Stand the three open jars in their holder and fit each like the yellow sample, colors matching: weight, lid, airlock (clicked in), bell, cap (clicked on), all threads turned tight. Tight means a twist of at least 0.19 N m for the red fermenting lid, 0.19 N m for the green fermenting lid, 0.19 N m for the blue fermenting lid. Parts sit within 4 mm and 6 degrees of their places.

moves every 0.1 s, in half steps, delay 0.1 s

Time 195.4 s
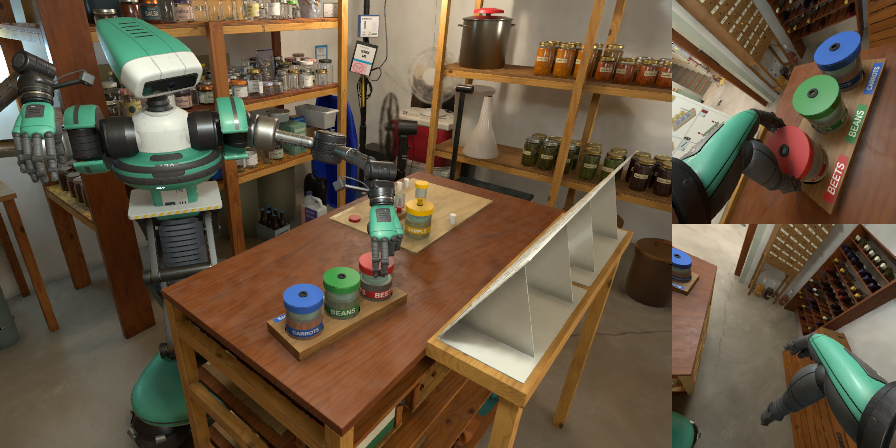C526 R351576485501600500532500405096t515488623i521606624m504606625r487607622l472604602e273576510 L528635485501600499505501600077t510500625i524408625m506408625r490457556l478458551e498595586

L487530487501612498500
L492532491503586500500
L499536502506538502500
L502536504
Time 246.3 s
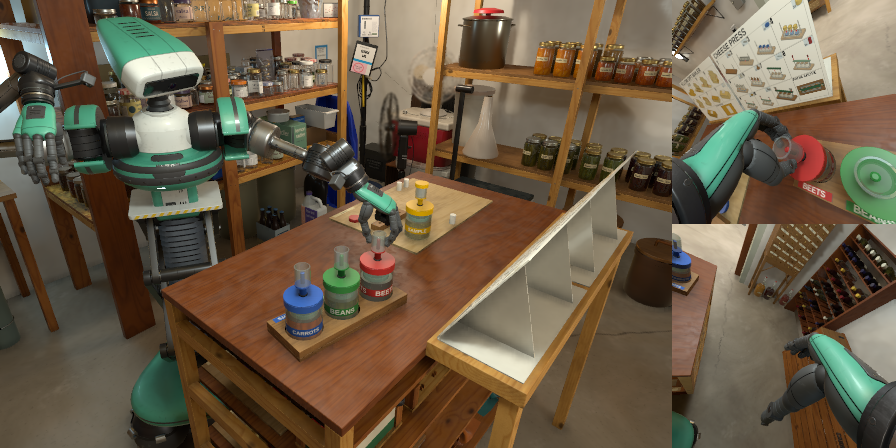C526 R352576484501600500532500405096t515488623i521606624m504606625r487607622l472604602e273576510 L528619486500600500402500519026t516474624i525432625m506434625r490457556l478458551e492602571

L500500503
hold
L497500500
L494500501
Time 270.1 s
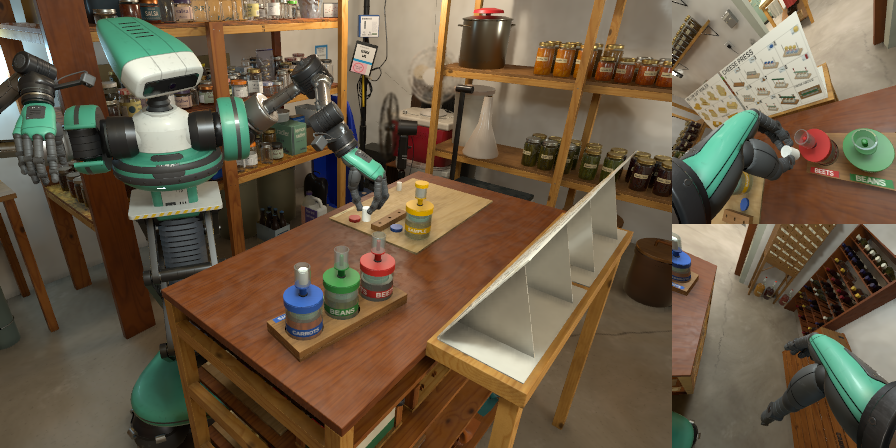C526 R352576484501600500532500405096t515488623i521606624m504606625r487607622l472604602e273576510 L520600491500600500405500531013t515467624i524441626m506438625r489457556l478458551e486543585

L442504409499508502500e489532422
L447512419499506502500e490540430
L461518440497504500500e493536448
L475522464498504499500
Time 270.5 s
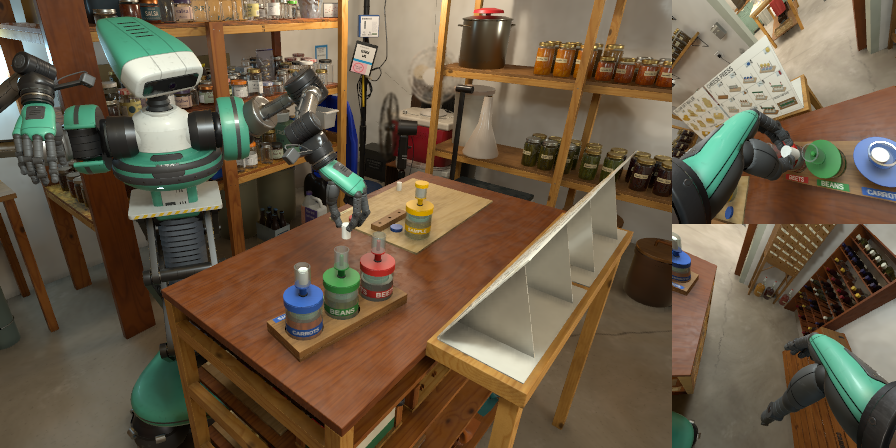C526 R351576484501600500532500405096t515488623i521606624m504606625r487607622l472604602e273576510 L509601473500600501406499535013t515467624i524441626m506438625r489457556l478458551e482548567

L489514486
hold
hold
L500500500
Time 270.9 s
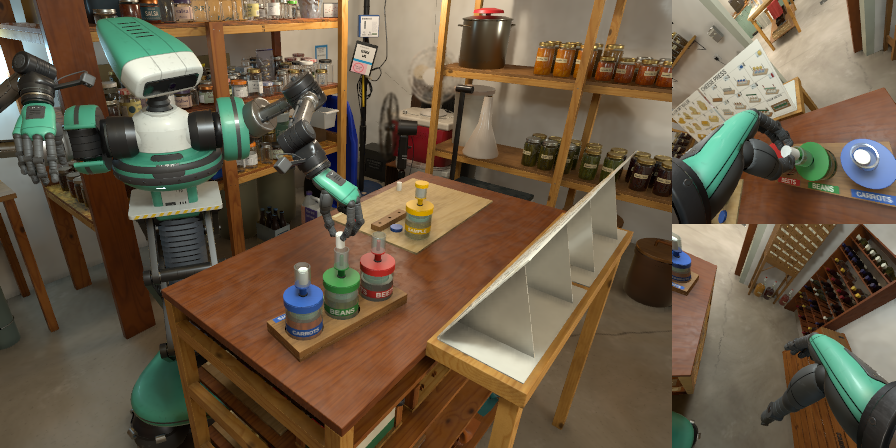C526 R352576484501600500532500405096t515488623i521606624m504606625r487607622l472604602e273576510 L506604468500600500407500536013t515467624i524441626m506438625r489457556l478458551e481551563

hold
L504506501
L509510505
L507514503
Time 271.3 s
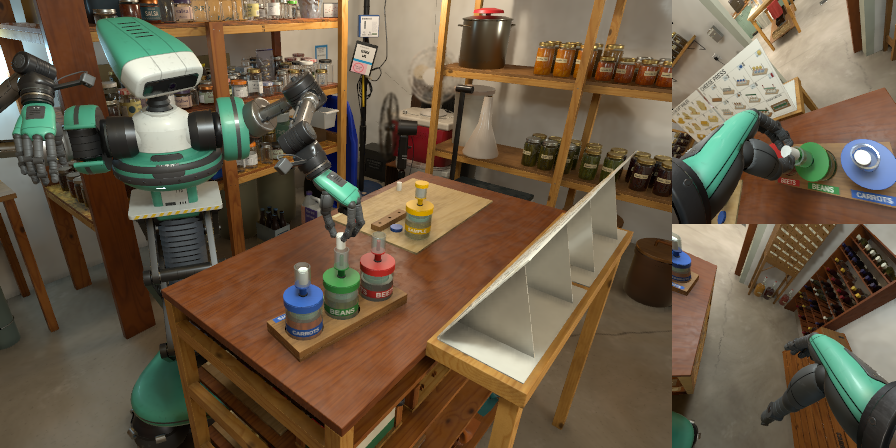C526 R352576484501600500532500405096t515488623i521606624m504606625r487607622l472604602e273576510 L507605468500600500407500536013t515467624i524441626m506438625r489457556l478458551e481551563

L503516503
L500520500
L500524500
L500520500
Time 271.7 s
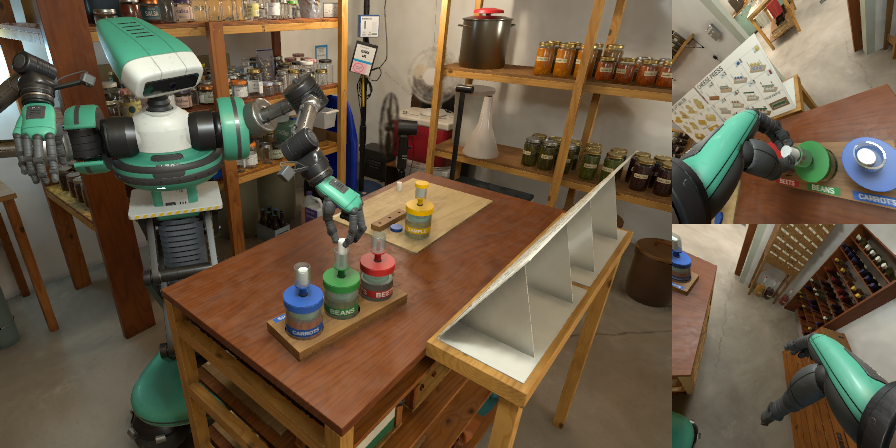C526 R352576484501600500532500405096t515488623i521606624m504606625r487607622l472604602e273576510 L507609469500600500407500536013t515467624i524441626m506438625r489457556l478458551e482552563

L499514502
L499508502
hold
hold
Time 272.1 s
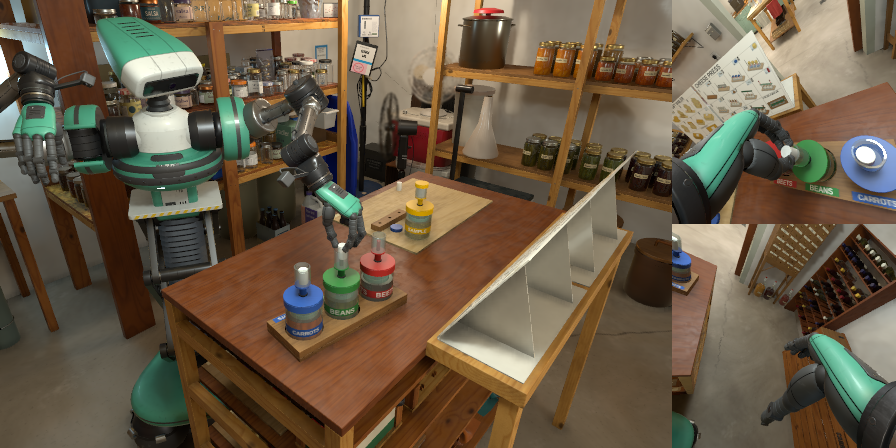C526 R352576484501600500532500405096t515488623i521606624m504606625r487607622l472604602e273576510 L507612469501600500407501536013t515467624i524441625m506438625r489457556l478458551e482553563

hold
L500500500t501495499i499503499m500502499
L500498500t500499500i500499500m500501500
Lt500501500m500499500
Lt500501500i500498500m500498500
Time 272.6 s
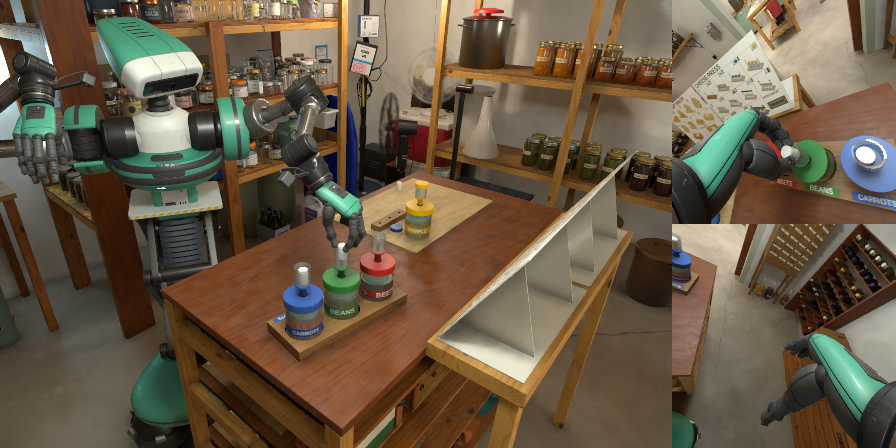C526 R352576484501600500532500405096t515488623i521606624m504606625r487607622l472604602e273576510 L507611469501600500407500536014t515468625i524441626m506438625r489457556l478458551e482553563

Lt500502500i500498500m500497500
L499496502t500503500i500497500m500497500
L502482510500498500500t500505500i500493500m500495500r500500503l500501502
L507466523500496500500t500501500i500497500m500499500r500501504l501502505
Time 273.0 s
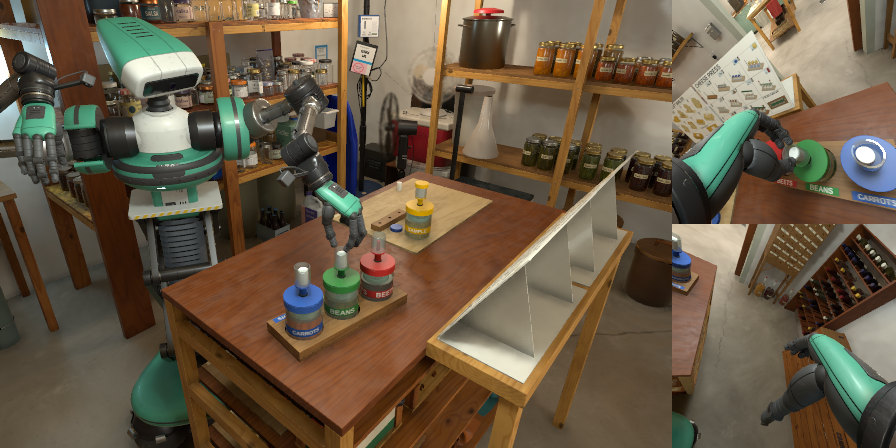C526 R352576484501600500532500405096t515488623i521606624m504606625r487607622l472604602e273576510 L507611469500600500407500536020t515471625i524437626m506435625r489457556l478458551e482553563

L517468555500488500500t500505500i500493500m500495500r500502507l500501504
L526480585500482500500t500505500i500495500
L532496600500480500500r500499503l500500502
L535510606500480500500r500500502
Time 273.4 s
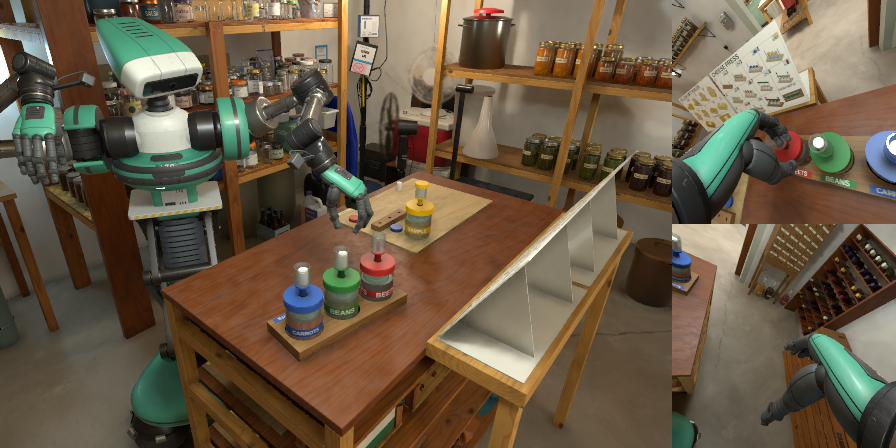C526 R351576484501600500532500405096t515488623i521606624m504606625r487607622l472604602e273576510 L511606482501600500404501527032t515476625i524430626m506430625r490459563l478460556e486550573

L534518607502478501500r500500502
L532520606502478501500r500501502l501500502
L534520605501478498500e530550586
L534520605501478498500
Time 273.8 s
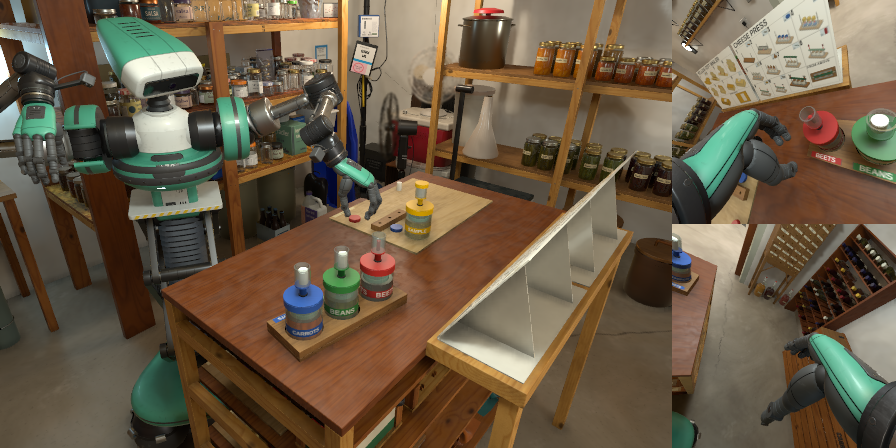C526 R352576484501600500532500405096t515488623i521606624m504606625r487607622l472604602e273576510 L517609503500600499401500513034t515478625i524429626m506429625r490459565l478460557e493554592

L532522606503478500500r500500501l500501501
L532520606502478501500
L534520605501478498500
L534520605501478498500
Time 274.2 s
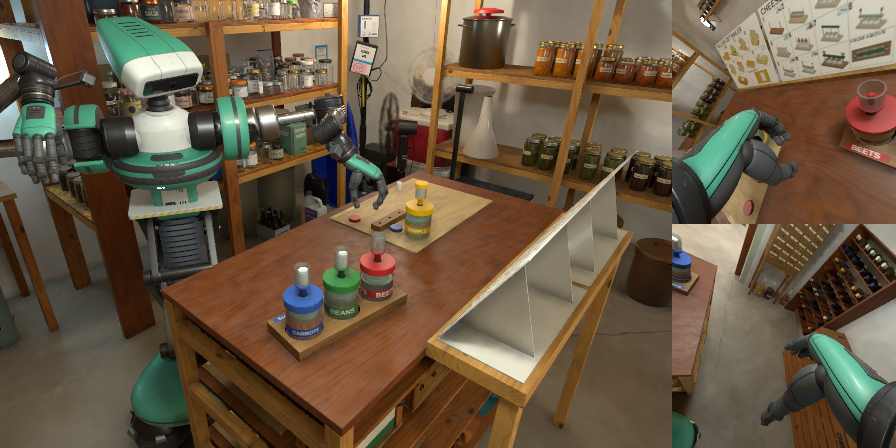C526 R352576484501600500532500405096t515488623i521606624m504606625r487607622l472604602e273576510 L525614528500600499400500495034t515478625i524429626m506429625r490460566l478461559e498572611

L534522605501478498500l501500500e475644549
L532522606503478500500e465610546
L533522609503476500500e461576551
L533522609503476500500e460550555
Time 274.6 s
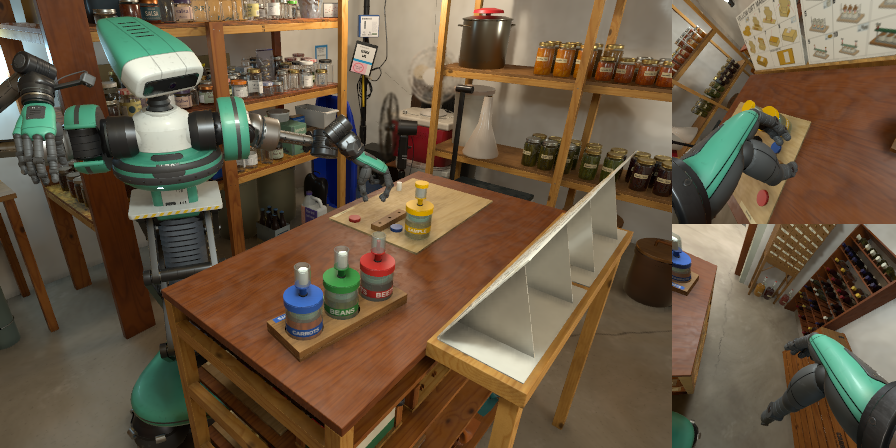C526 R352576484501600500532500405096t515488623i521606624m504606625r487607622l472604602e273576510 L531619550499600499402499480034t515478625i524429626m506429625r490460566l479461559e493603622

L535522609504478498500e459538554
L535520609504478498500e457538550
L534520607501476498500e456536544
L534520607501476498500e456532539
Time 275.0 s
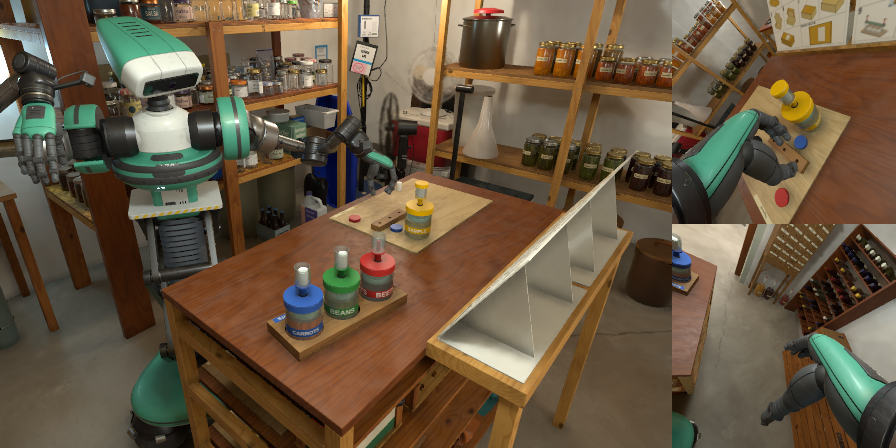C526 R352576484501600500532500405096t515488623i521606624m504606625r487607622l472604602e273576510 L538625574500600499407499464034t515478625i524429626m506429625r490460566l479461559e484613634

L534520607503478500500e458526536
L532520606503478500500e461520533
L532520606501478498500e462516531
L532518606501478498500e466512526
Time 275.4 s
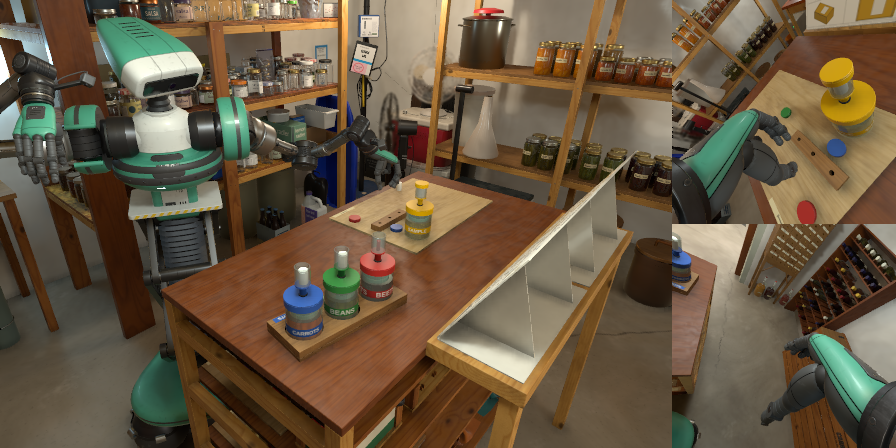C526 R352576484501600500532500405096t515488623i521606624m504606625r487607622l472604602e273576510 L545629597499600499414499449034t515478625i524429626m506429625r490460566l479461559e475619641

L532520606501478498500e470510522
L531522605501478498500e474506520
L531520605501478498500e479502516
L532520603501478498500e484500513
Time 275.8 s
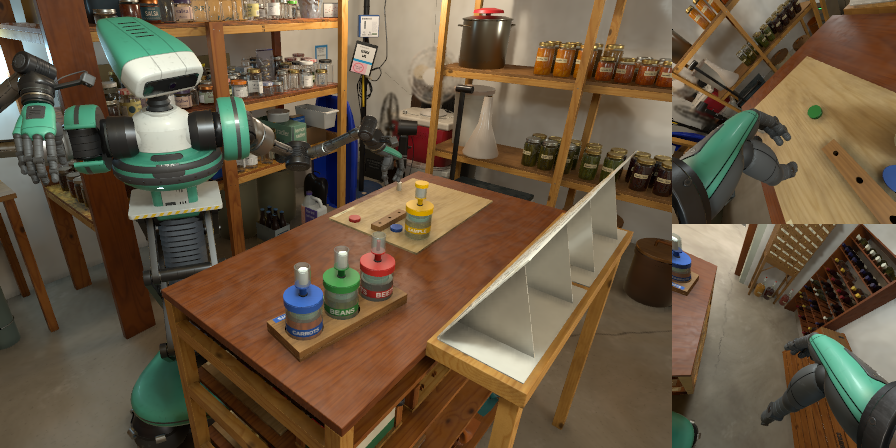C526 R352576484501600500532500405096t515488623i521606624m504606625r487607622l472604602e273576510 L552634620500600499424499435034t515478625i524429626m506429625r490460566l479461559e468621646

L532520603501478498500e491496511
L532520603501478498500
L534520605501478498500
L532520603501480498500
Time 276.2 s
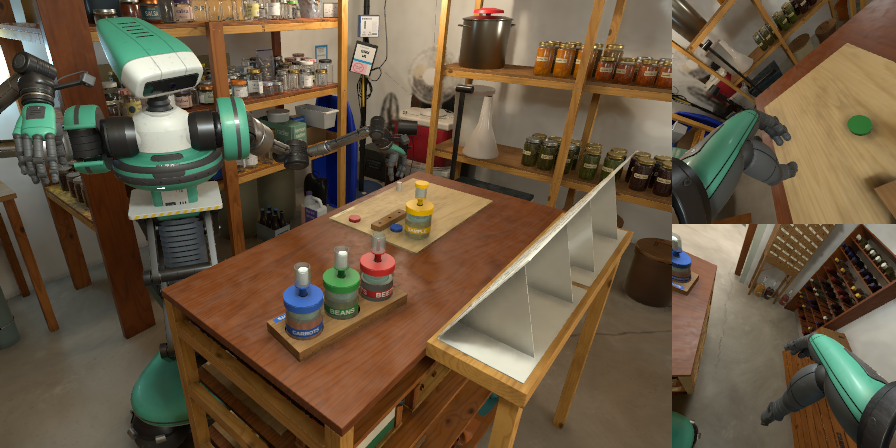C526 R352576484501600500532500405096t515488623i521606624m504606625r487607622l472604602e273576510 L558639643500600499435499424034t515478625i524429626m506429625r490460566l479461559e466621648

L532520600501480498500
L530520594501480498500e514480501
L521522569501486498500
L514520540501492498500
